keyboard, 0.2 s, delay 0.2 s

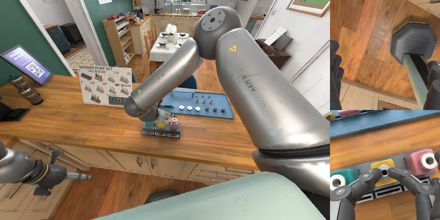R -21 519 402, 21 82 52, 95 -5 -30, 7, tips 0 -13 144, 23 78 145, 0 11 146, -23 81 144. L -403 551 82, 0 100 0, 98 0 22, 126, tips 0 76 145, 23 -74 147, 0 -74 147, -23 -74 147. Base. Camera 1589, 0 75 67, 100 0 0

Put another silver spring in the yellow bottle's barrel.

R> s1 thumb 0 -5 1 middle 0 6 2
